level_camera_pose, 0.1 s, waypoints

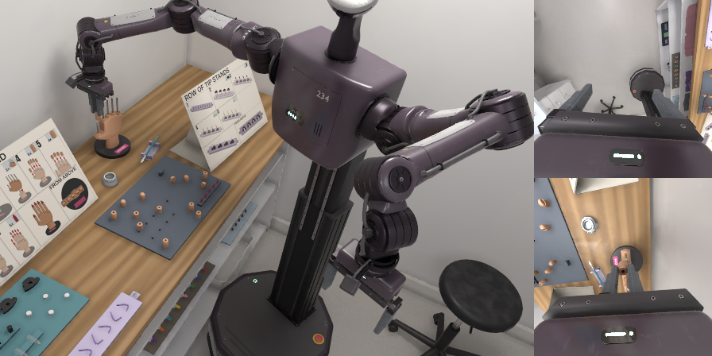R -415 1017 1375, 1 100 0, -88 1 47, 16. L 275 739 512, 0 100 0, -72 0 70, 110. Base. Camera 2064, 10 66 74, 99 -15 0
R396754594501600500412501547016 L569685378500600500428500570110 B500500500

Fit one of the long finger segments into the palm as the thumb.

R395756594500600500412500547000
